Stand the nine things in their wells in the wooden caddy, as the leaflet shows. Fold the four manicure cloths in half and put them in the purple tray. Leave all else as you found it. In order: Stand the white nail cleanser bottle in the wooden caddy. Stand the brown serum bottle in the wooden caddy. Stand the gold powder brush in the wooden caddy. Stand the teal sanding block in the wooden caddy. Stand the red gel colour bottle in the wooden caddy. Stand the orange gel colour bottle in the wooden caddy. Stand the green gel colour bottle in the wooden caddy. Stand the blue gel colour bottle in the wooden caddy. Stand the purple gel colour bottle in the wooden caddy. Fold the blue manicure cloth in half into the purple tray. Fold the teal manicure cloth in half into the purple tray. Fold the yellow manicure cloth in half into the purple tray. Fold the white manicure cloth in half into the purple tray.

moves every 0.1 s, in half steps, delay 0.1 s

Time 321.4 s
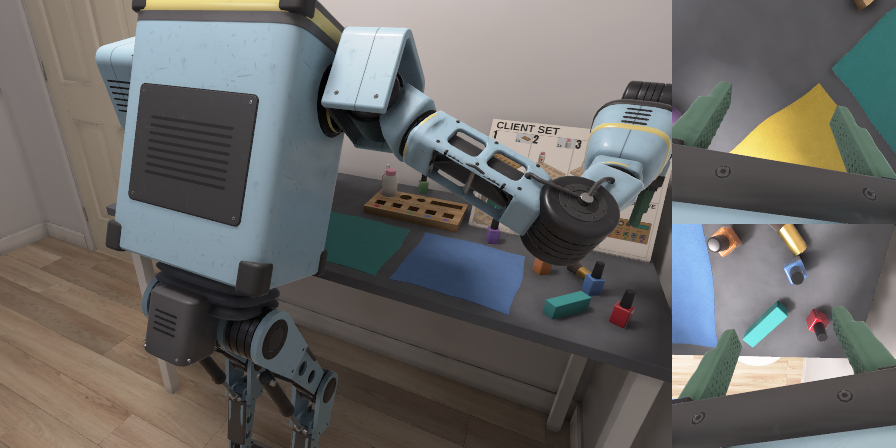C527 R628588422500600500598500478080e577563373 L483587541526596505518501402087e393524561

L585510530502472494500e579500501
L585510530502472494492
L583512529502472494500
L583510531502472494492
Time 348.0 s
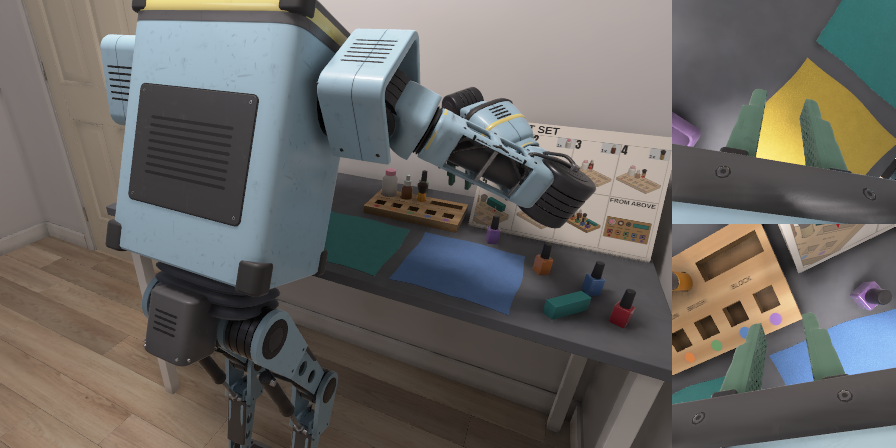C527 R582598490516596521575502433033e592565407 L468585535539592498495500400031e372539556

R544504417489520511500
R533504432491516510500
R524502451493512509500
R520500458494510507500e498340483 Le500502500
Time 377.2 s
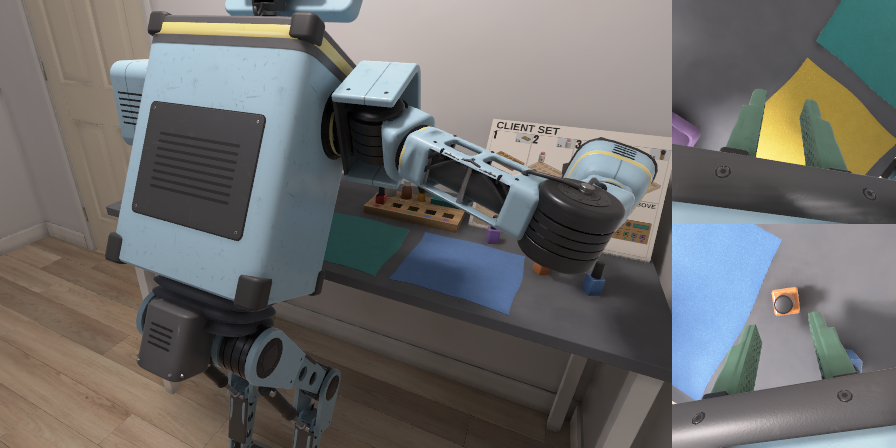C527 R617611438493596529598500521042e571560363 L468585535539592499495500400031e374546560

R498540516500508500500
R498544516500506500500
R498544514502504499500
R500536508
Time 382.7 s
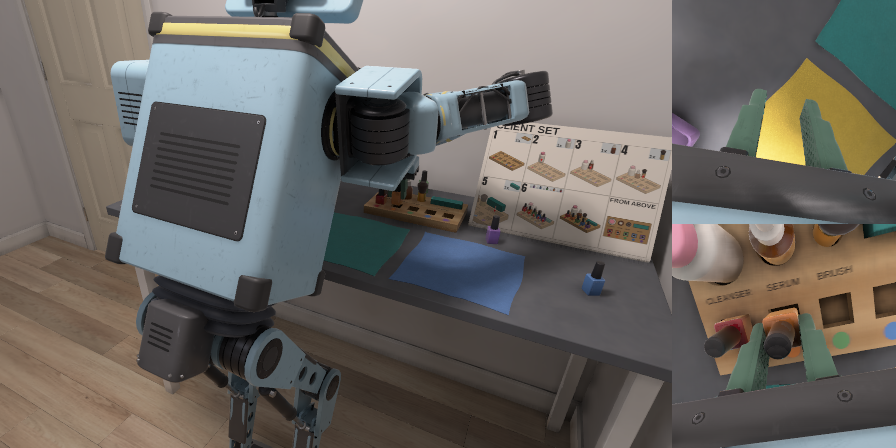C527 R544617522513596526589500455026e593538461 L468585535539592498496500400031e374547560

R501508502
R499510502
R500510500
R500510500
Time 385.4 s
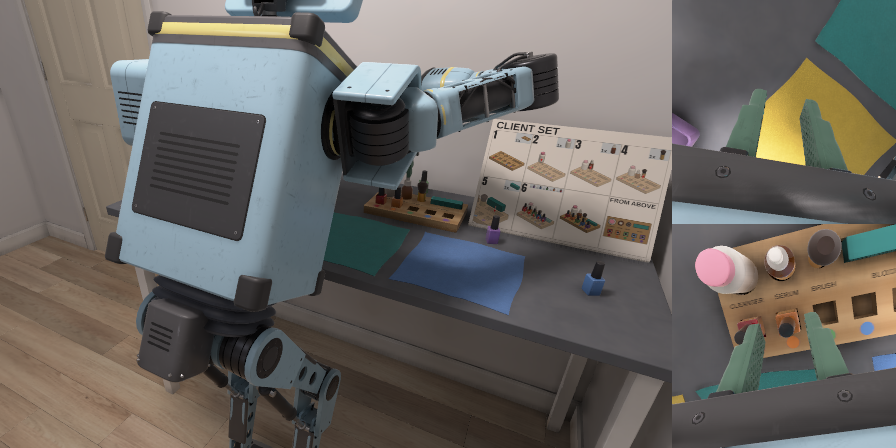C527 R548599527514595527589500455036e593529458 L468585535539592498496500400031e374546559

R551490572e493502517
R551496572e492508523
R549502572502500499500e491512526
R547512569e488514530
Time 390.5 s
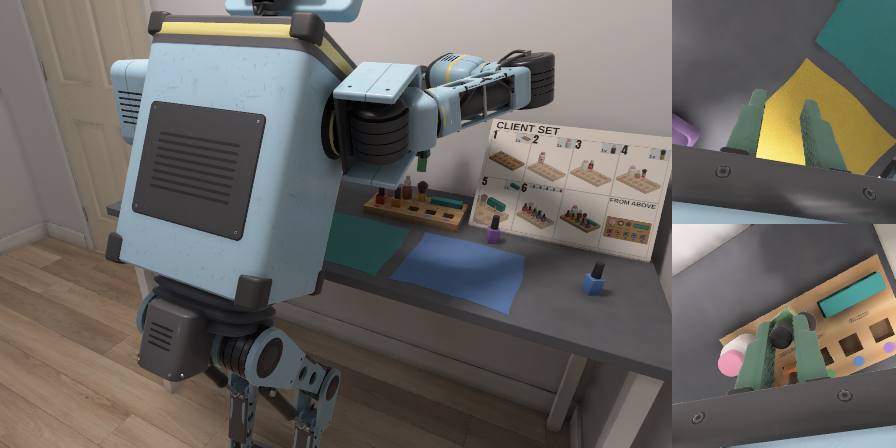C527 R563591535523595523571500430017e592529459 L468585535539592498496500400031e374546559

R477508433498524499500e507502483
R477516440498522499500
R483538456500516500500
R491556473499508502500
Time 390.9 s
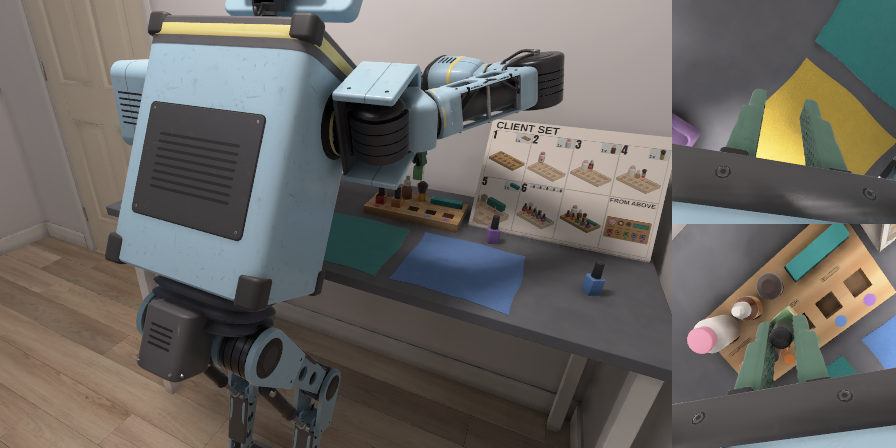C527 R558593521527595519557500418017e594529454 L468585535539592498496500400031e374547559

R494566484
R496566493e502534509
R497554495500500500500e499530510
R497536497e500512506
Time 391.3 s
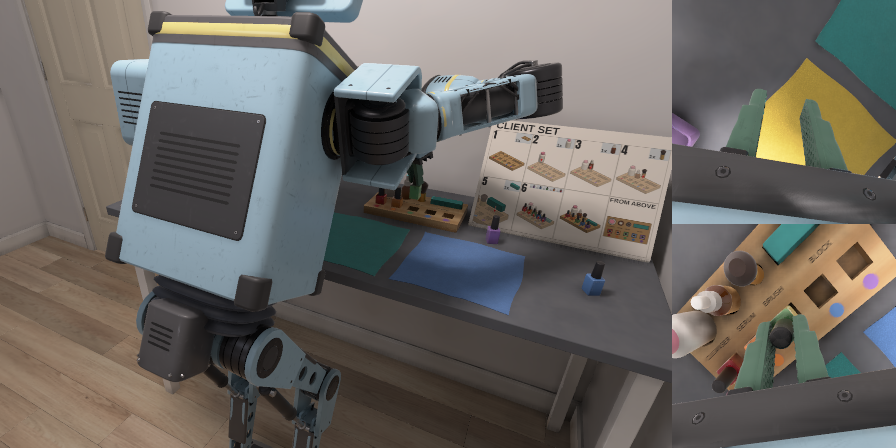C527 R556608517527595517554500416017e595536456 L468585535539592498495500400031e374546559

R499518498e499502504
Re500496500
R500500500
hold
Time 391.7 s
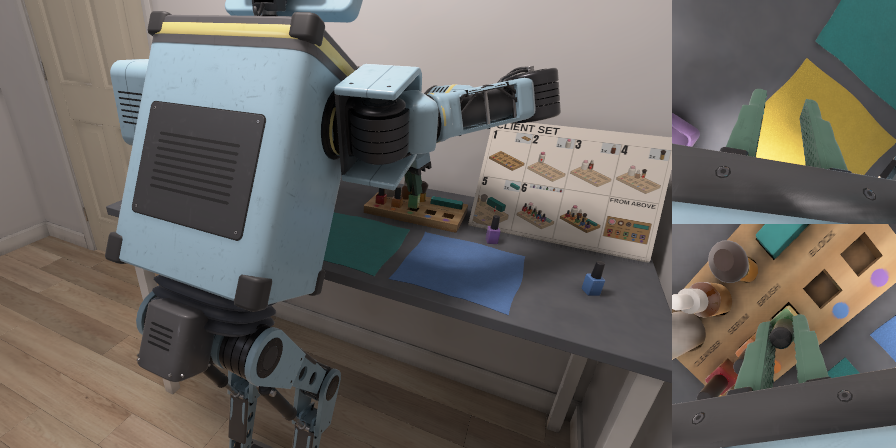C527 R556611516527595518554500416017e595536456 L468585535539592498496500400031e374546559

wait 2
R500500500
R501504502
R501508502
R500510500
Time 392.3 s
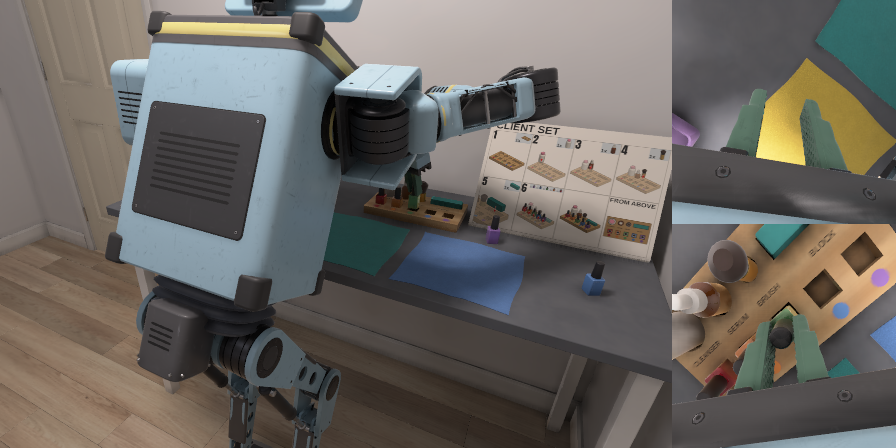C527 R556612517527595517554500416017e594536457 L468585535539592498496500400031e374546559

R500508500
R500508500
R500510500
R500510500
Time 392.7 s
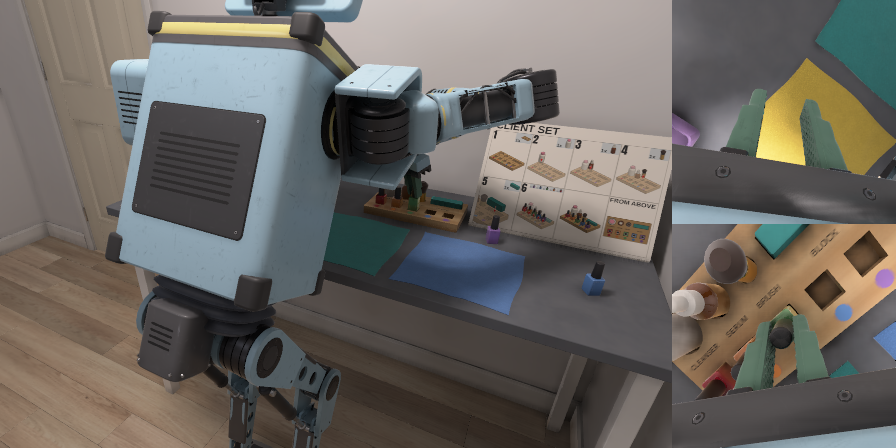C527 R556614517527595518554500416017e594537457 L468585535539592498496500400031e374546559

R500510500
R500510500
R500508500
hold
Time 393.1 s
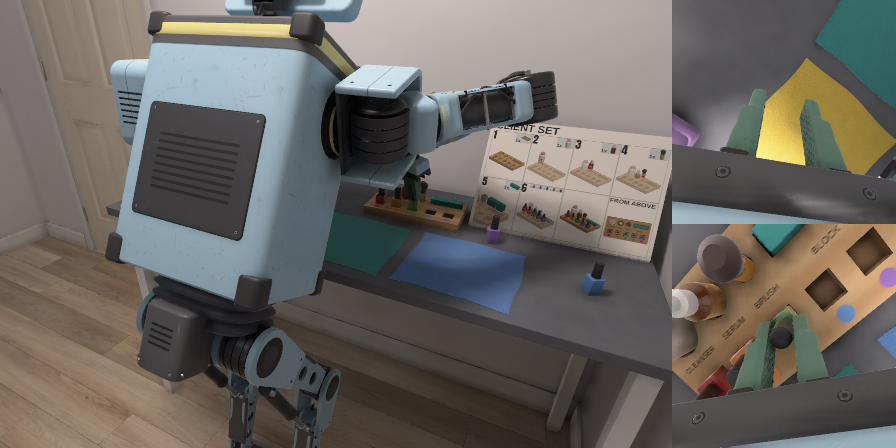C527 R556616517527595517554500416017e594538458 L468585535539592498496500400031e374546559

R500502500
hold
hold
hold
R500498500500500500513
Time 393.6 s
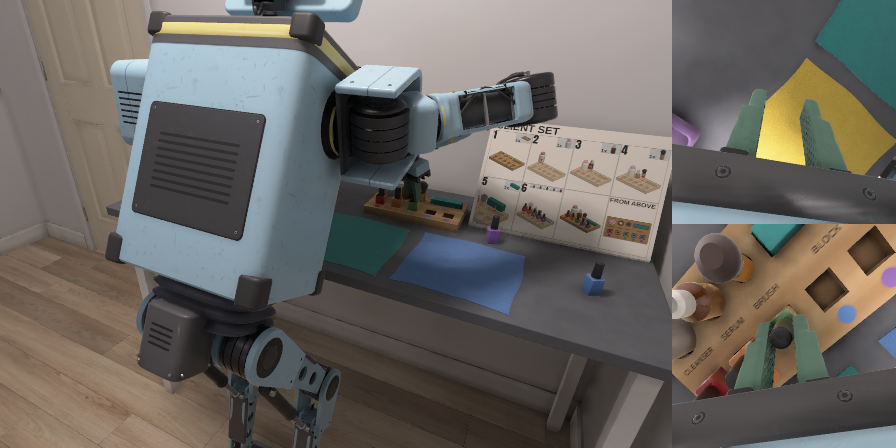C527 R556617517527595518554500416017e594538458 L468585535539592498496500400031e374546559

hold
hold
hold
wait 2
R499478498500500500512
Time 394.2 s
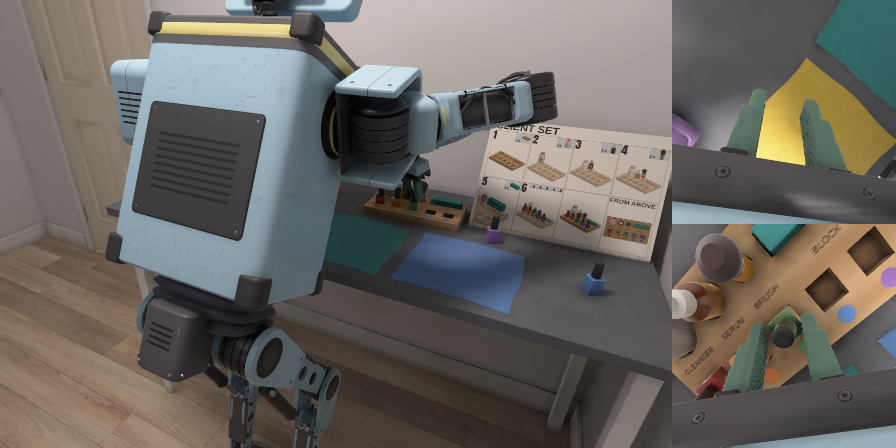C527 R556616517527595518554500416030e594538458 L468585535539592498496500400031e374546559

R498456493
R504436485500498500500
R515430475500494500500e513474452
R535446462500486500500e519488422
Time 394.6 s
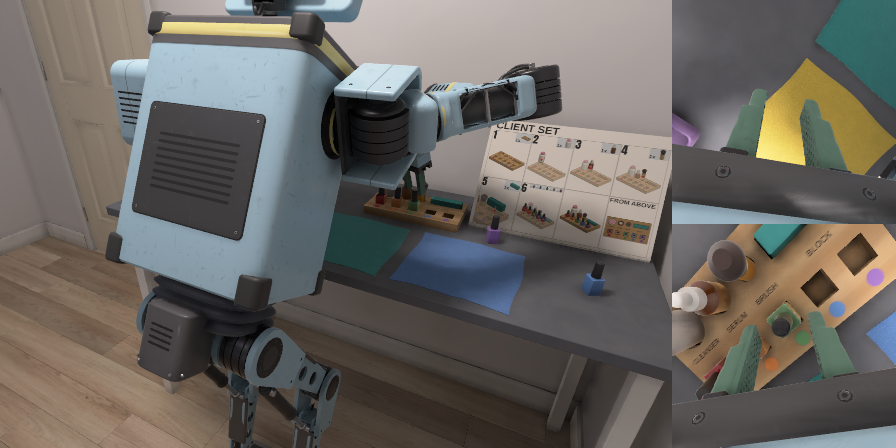C527 R556608515527595518555500416042e595534454 L468585535539592498496500400031e374546559

R556472449498480501500e524502397
R566490441498478501500e523518380
R568498442500478500500
R566502441500476500500
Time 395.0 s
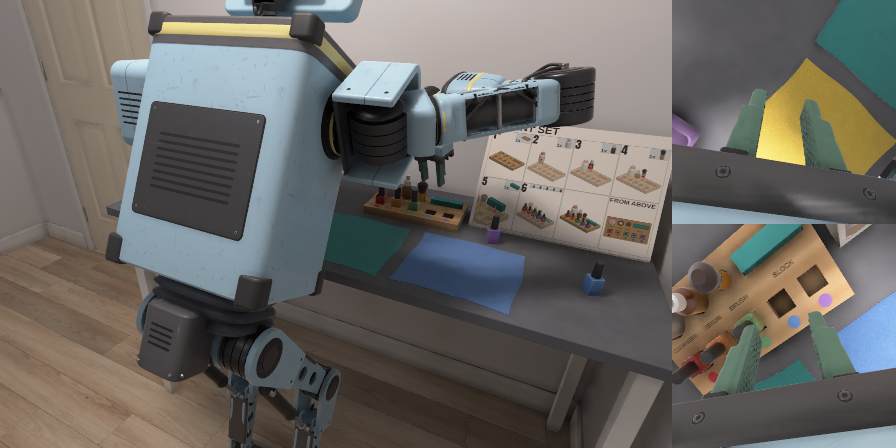C527 R569600503523595521567500426042e600535426 L468585535539592498496500400031e374546559

R565500443498476501500
R566500441498478501500
R566500441500476500500
R563502438500476500500
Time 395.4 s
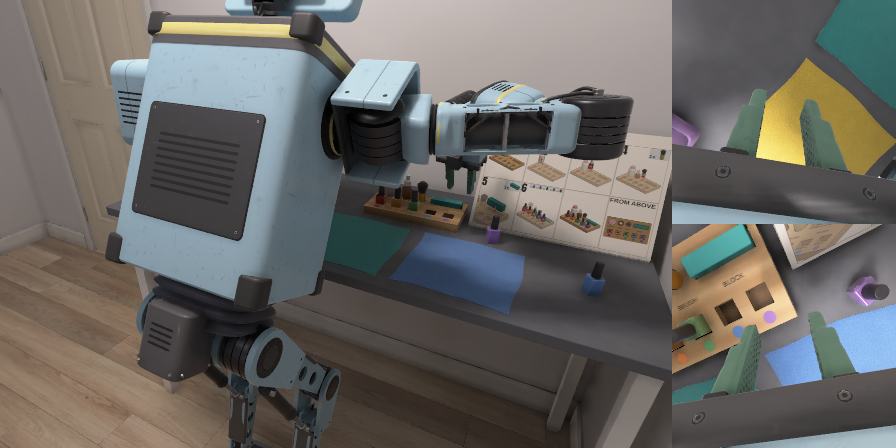C527 R582600492519595524578500437042e599541407 L468585535539592498496500400031e374546559

R559504435498476499500
R556504432498476499500
R553504429500476500500e453538421
R551506427500476500500
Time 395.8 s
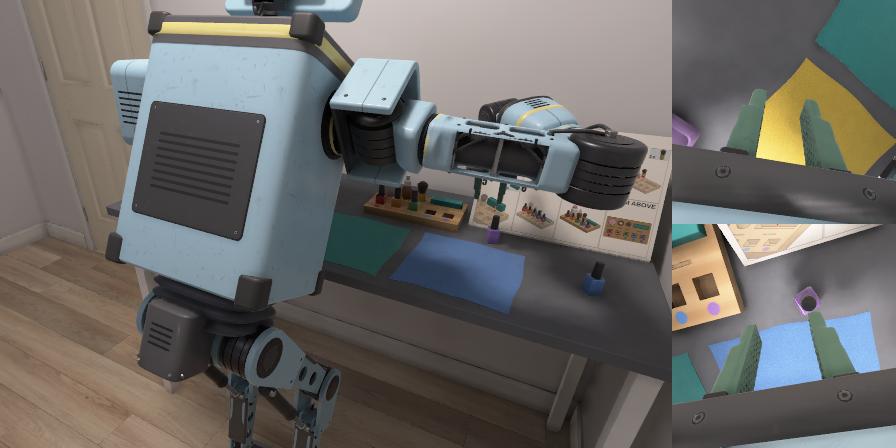C527 R596601475513595527589501455042e588553381 L468585535539592498496500400031e374546559

R550506425499476498500
R551504427501476498500
R551506427500474500500
R551506427498474499500
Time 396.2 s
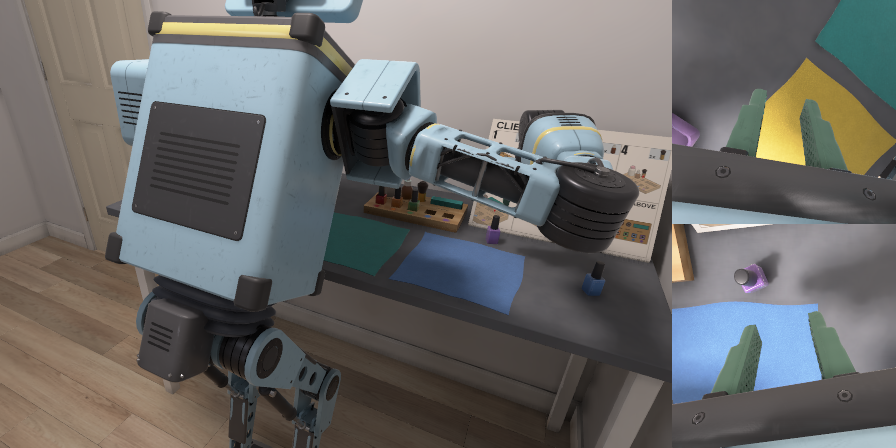C527 R606602461509595529595500469042e580559371 L468585535539592498496500400031e374546559

R549506426498476499500
R549506426501476498500e471506476
R550508425501476498500
R550512425498480499500
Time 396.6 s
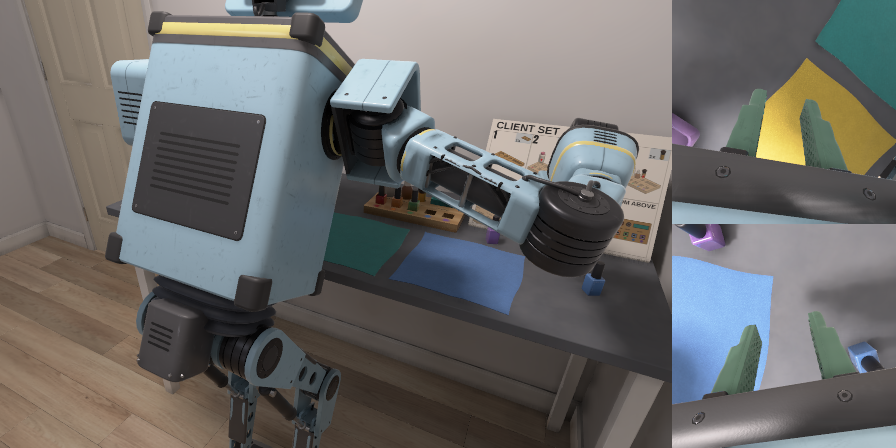C527 R618603442503595530600500490042e571562364 L468585535539592498495500400031e374546559

R549514426498486499500
R549518426500492500500
R546522430500496500500
R538520444
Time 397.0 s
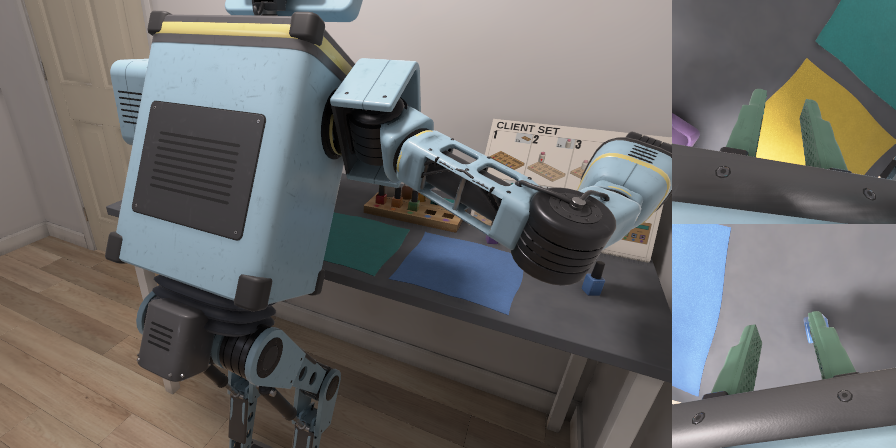C527 R628606427500595530600501499042e569564362 L468585535539592498496500400031e374546559

R525516461499500498500
R512508480
R504502495
hold
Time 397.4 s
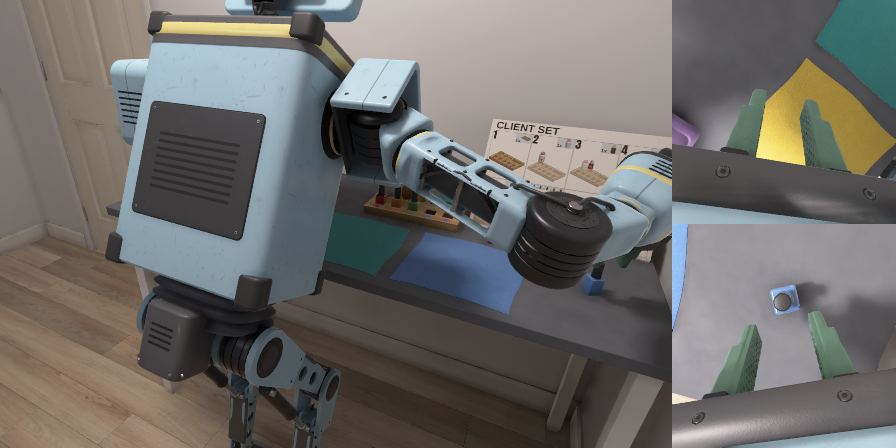C527 R634610418500595530600500500042e568564362 L468585535539592498496500400031e374546559

hold
R500510506
R501522513500498500500
R502532517e507494504
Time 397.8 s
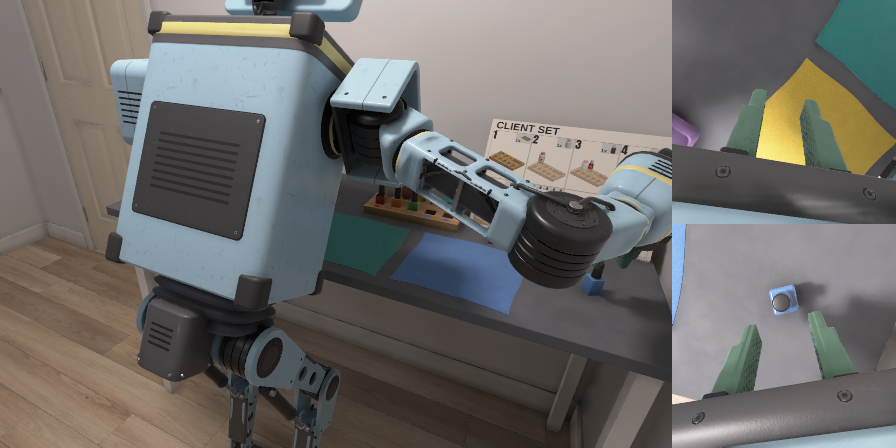C527 R634610419500596529600500500042e568564362 L468585535539592498496500400031e374546559

R500540521e511496507
R501544519
R500544515
R499536510500498500500
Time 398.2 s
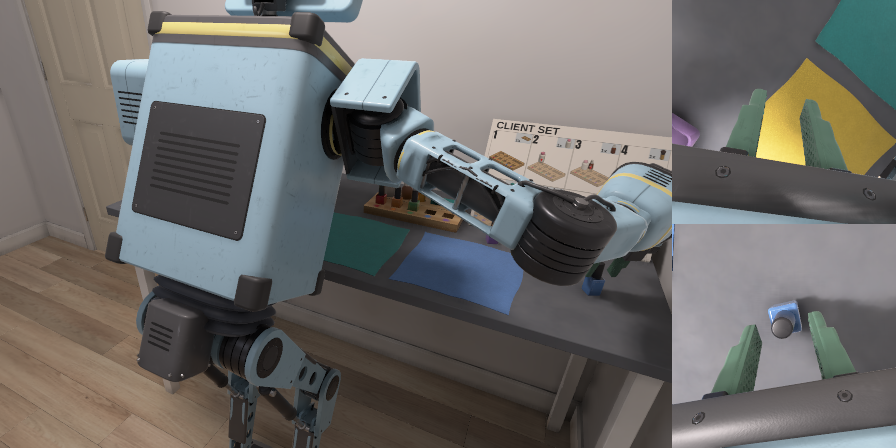C527 R634620423500596529600500501042e571565364 L468585535539592498496500400031e374546559

R500524506
R499512502
hold
hold
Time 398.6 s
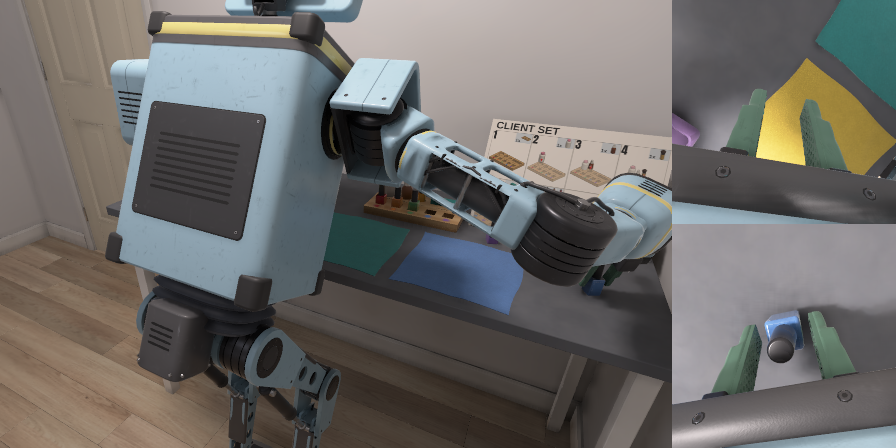C527 R634625424499596529600500502042e571565365 L468585535539592498496500400031e374546559

hold
R500500500500500500493
hold
R500500500500500500493
